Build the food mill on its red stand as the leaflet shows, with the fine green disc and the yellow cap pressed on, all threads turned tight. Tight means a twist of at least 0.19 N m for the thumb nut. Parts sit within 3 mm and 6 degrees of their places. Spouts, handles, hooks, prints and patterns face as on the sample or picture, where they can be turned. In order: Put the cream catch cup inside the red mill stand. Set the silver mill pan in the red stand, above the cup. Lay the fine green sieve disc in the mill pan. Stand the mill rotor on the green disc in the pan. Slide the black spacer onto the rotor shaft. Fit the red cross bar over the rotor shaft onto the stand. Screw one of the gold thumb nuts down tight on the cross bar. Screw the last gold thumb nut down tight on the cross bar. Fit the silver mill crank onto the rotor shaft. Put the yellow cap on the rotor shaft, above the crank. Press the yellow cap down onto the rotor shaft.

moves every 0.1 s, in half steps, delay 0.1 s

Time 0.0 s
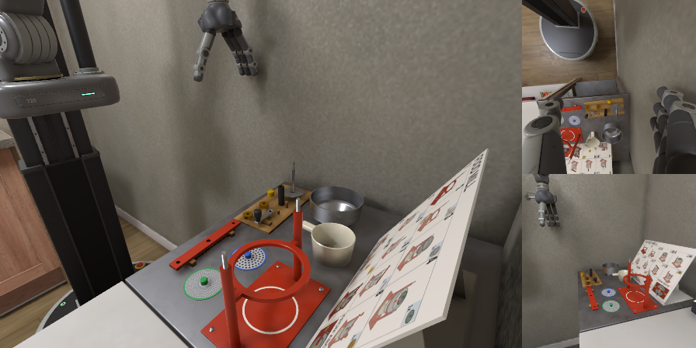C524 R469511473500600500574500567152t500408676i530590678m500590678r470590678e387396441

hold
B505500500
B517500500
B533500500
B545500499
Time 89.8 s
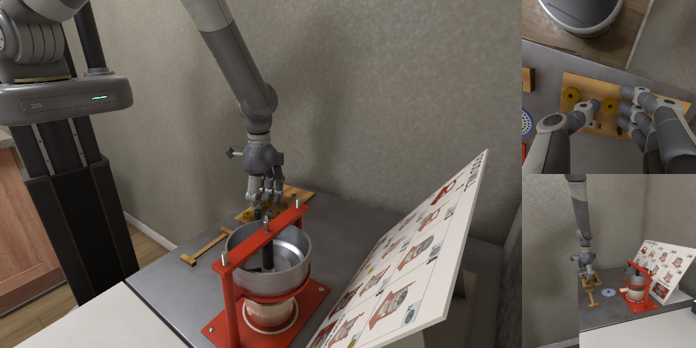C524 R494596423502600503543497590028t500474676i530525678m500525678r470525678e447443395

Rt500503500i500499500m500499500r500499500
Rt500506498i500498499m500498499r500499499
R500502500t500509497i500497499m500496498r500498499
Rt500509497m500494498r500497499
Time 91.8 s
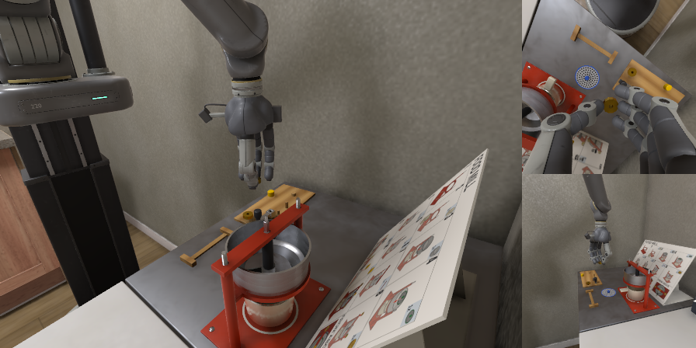C524 R490558383501600504510496599022t500479675i530517677m500525679r470517677e415423369

R487464386500472500500t500505498m500491497
R486466385500472500500t500504499r500501500
R487470382500472500500i500501500
R487474382500472500500m500490497
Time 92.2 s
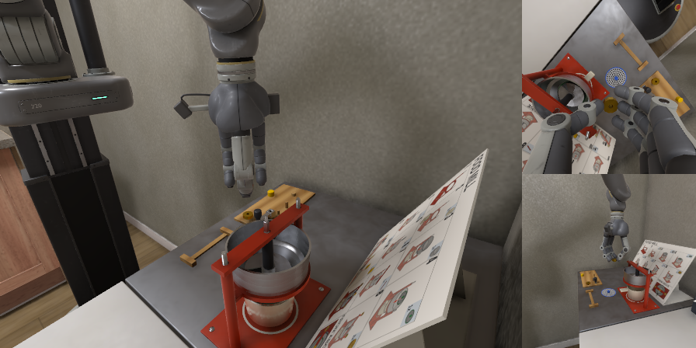C524 R487550358500600504488496599023t500479675i530517677m500525679r470517677e406424361

R486478385498472501500t500504499
R487482389498472501500
R491490403498476501500
R492498419499480498500
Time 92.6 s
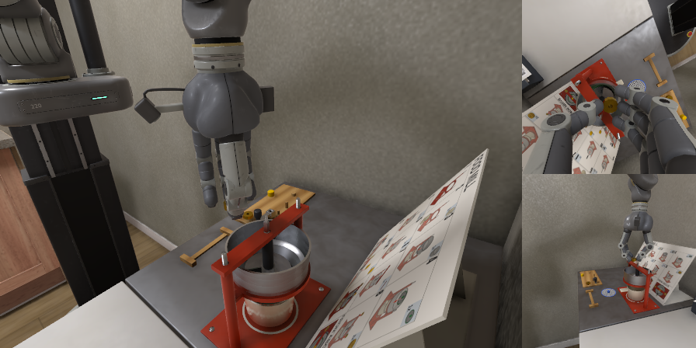C524 R484545333499600504468496595023t500478676i530518677m500525679r470518677e402429354

R494504439499484498500
R494508458498490501500
R497506481
Rt500504499r500501501
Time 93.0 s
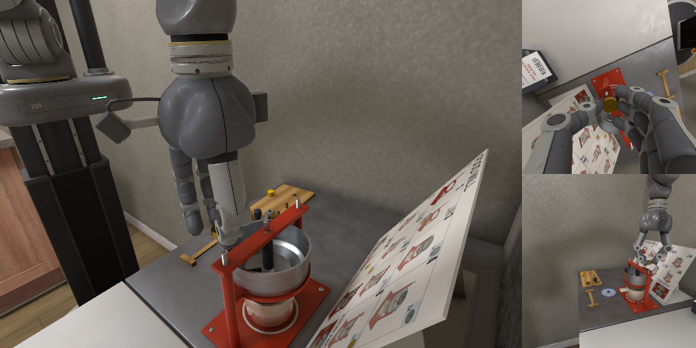C524 R483546321498600503458496591023t500478676i530518677m500525679r470518677e401433351

R501500502499500498500
hold
R500500500m500493498
Rt500504499i500501501
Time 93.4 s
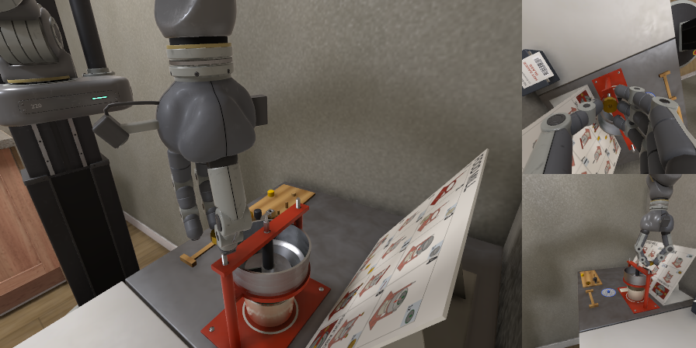C524 R483546321499600503458497591023t500478676i530518677m500524679r470519677e401433351

Rt500503499m500494498r500501500
hold
R500502500t500502499i500501500
R500514500502500503500m500495499r500501500
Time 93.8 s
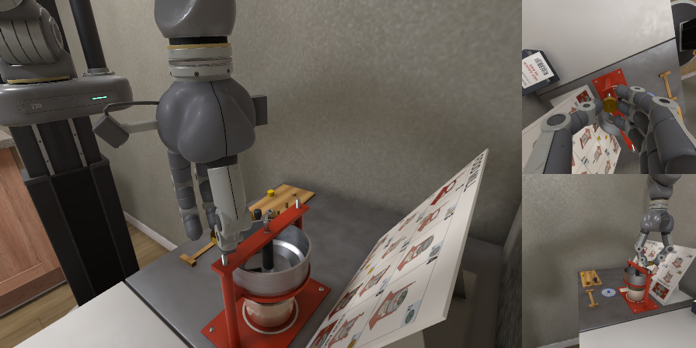C524 R483547321499600503458497591023t500477676i530519678m500524678r470519678e401433351

R502526499505500504500
R502528499t500505499m500493498r500499500
R499522498t500507498i500498500m500492498
R497520499r500498499
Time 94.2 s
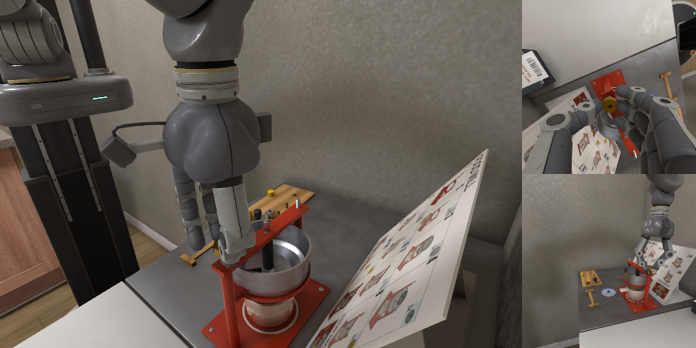C524 R483552321497600505458494591023t500477676i530519677m500524679r470519678e403437349

R500518500
R500510500t500505499m500493498
Rt500503499i500501500r500501501
Rt500502499i500502500m500494498
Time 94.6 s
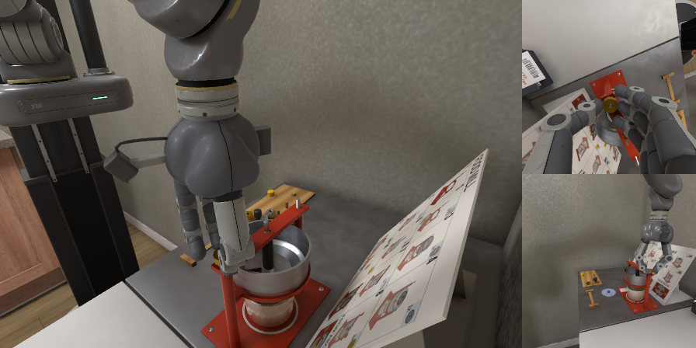C524 R483554321497600505458494591023t500478676i530518677m500524679r470518677e404438349

Rt500502499r500502501
Rm500495498
Rm500495499
R500500500500504500500t500504499m500493498
R500500500494530499500t500508497i500498499m500492497r500498499e495490503
